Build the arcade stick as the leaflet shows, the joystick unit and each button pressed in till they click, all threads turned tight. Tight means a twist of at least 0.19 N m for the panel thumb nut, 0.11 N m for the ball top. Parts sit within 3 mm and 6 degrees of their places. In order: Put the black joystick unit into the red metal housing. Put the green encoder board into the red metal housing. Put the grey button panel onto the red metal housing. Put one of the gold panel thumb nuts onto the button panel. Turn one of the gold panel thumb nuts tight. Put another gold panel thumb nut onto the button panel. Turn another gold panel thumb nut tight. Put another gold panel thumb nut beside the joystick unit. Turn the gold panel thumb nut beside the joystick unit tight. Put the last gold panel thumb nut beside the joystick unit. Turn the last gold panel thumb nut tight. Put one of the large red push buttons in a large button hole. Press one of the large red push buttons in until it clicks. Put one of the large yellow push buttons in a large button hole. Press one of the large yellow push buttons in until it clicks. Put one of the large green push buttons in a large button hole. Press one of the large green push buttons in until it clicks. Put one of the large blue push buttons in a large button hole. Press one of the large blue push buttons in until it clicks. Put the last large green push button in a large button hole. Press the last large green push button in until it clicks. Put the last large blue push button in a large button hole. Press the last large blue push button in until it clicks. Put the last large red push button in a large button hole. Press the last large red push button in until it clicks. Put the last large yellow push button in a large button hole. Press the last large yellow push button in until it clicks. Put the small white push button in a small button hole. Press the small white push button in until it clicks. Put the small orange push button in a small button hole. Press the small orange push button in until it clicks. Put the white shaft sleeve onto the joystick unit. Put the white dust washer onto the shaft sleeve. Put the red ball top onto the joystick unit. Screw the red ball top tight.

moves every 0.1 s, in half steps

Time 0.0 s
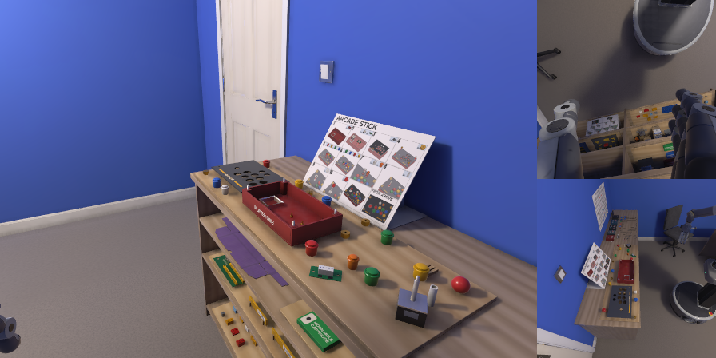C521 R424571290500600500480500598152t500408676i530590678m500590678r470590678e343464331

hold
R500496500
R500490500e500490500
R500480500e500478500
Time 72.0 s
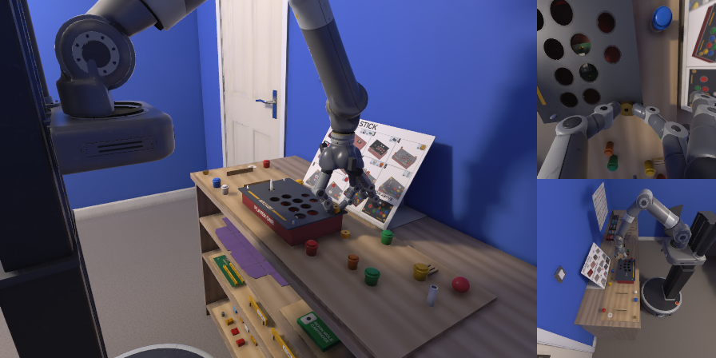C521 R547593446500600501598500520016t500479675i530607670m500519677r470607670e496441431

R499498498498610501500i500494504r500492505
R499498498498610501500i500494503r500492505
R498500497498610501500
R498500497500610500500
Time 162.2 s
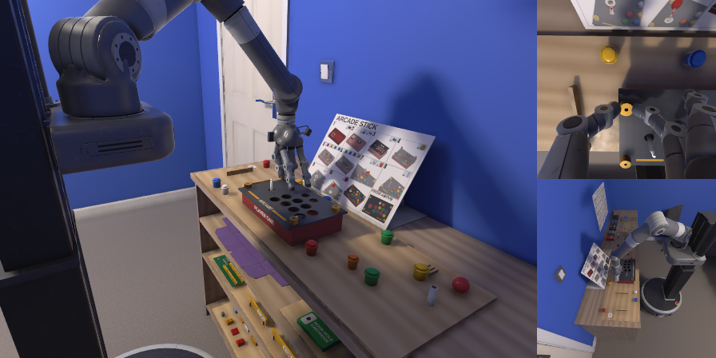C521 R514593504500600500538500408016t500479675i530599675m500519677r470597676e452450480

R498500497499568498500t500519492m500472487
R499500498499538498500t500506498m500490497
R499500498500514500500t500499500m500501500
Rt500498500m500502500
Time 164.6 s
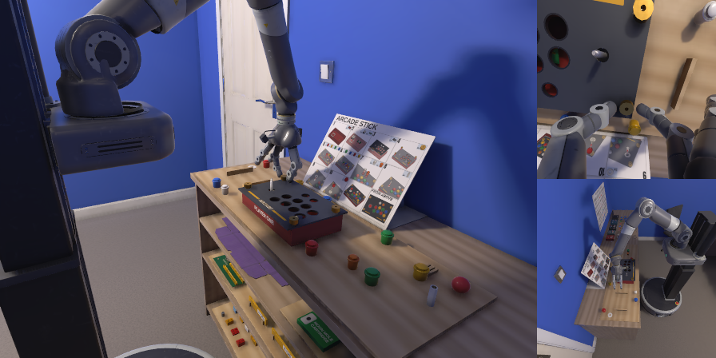C521 R514593504500600500436500577031t500472676i530624657m500526678r470624657e484444454

R499500498500432500500t500505500
R497502499500462500500t500505500m500495500
R500502500t500505500m500495500
Rt500505500m500495500
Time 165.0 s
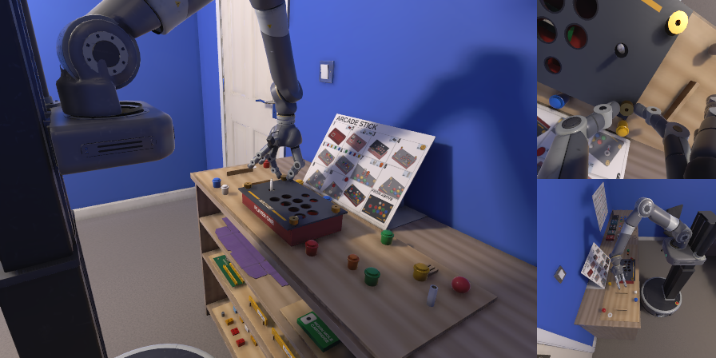C521 R514593504500600500419500559021t500477676i530624657m500521678r470624657e486445452

Rt500504499m500494498
R500500500500506500500t500513495i500495505m500480492r500495504
R500500500500528500500t500522490i500493506m500467484r500493506
R500500500500556500500t500524489i500493506m500464481r500492506
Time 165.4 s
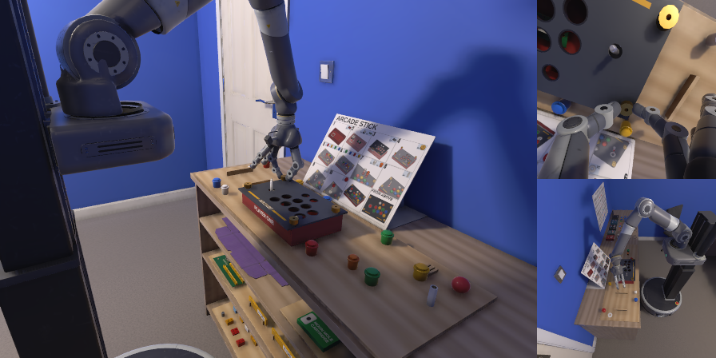C521 R514593504500600500429500571017t500479675i530619662m500519678r470619661e486444453

R500498500500584500500t500525489i500492506m500463481r500492506
R500498500500604500500t500525489i500492506r500492506
R500498500500610500500i500492506r500492505
R500498500500610500500i500492505r500492505
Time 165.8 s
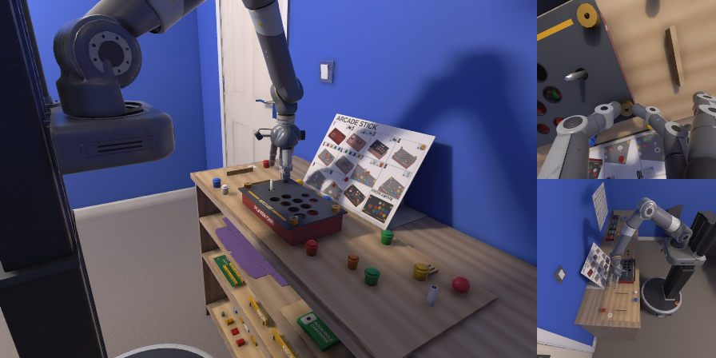C521 R514593504500600500500500600016t500479675i530611668m500519677r470609668e480444458

R502498499499610498500i500493505r500492505e459498536
R502498499499610498500i500495503r500492504
R502498499500610500500i500496502r500492504
R502498499500610500500i500500499r500493504
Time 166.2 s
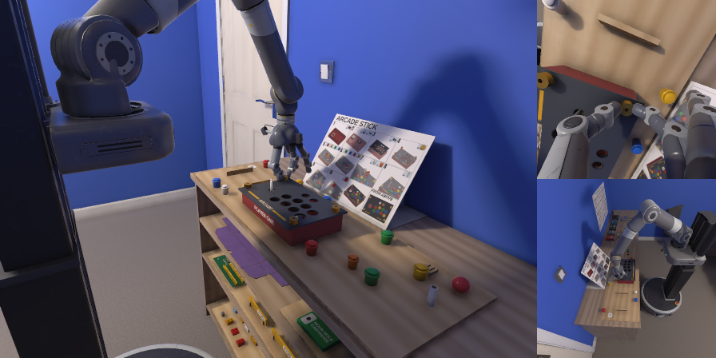C521 R514593504500600500576500566016t500479675i530603673m500519677r470600673e472443465

R502498499500610500500i500498501r500495503
R501498497500610500500i500495502r500495503
R502500496498610501500
R502500496498610501500
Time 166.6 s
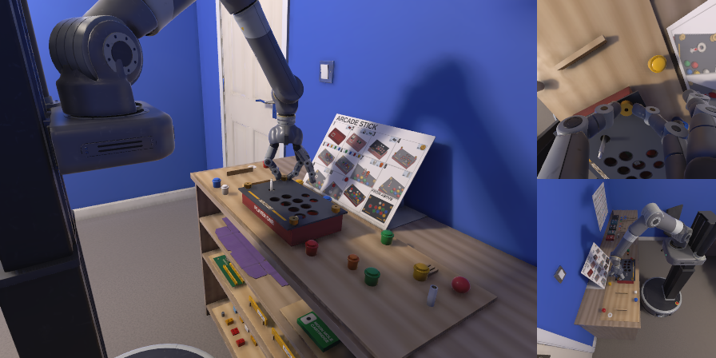C521 R514593504499600500599501486016t500479675i530599674m500519677r470595676e464445471

R501498497499610498500i500495502
R500500496499610498500
R500500496500610500500
R500500496500606500500
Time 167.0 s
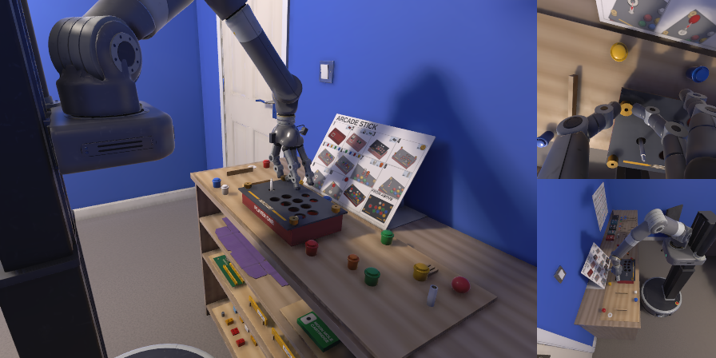C521 R514593504500600501555501416016t500479676i530595676m500518677r470594677e455449478

R501500497498590501500e459524529
R501498497498570501500t500519492m500472487
R498500497500540500500t500507498m500490497
Rt500499500m500501500
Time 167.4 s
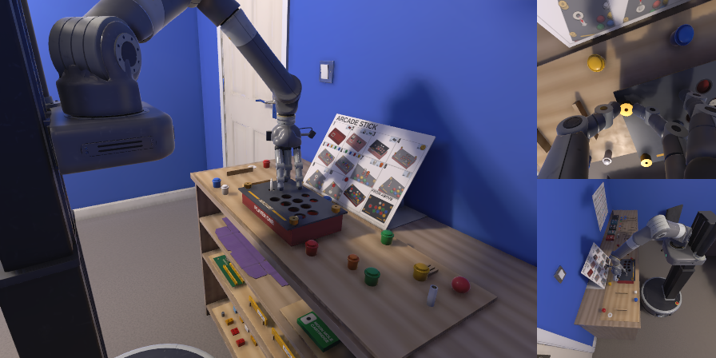C521 R514593504500600500514501401018t500478676i530595676m500519678r470594677e449453483

R501500497500502500500t500498500m500502500
R499500498500496500500t500497500m500503500
R499500498500472500500t500497500m500504500
R499500498500442500500t500494499i500514493m500506500r500515492
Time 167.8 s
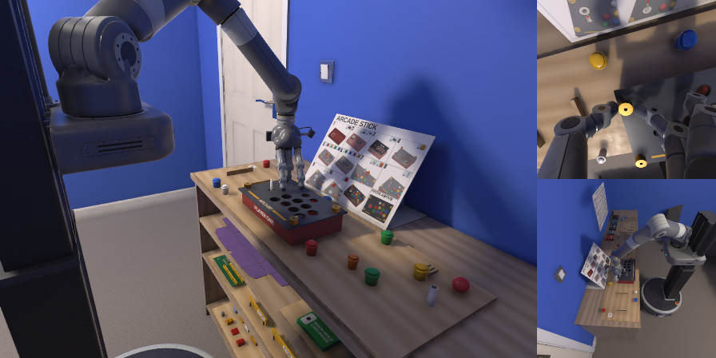C521 R514593504500600500528500404026t500474676i530595676m500523678r470595676e449452482

R500498500500416500500i500520489r500520489
R500498500500396500500t500497500i500522486r500519488
R501498502500390500500i500516489r500516489
R500498500500390500500i500511492m500501500r500512491
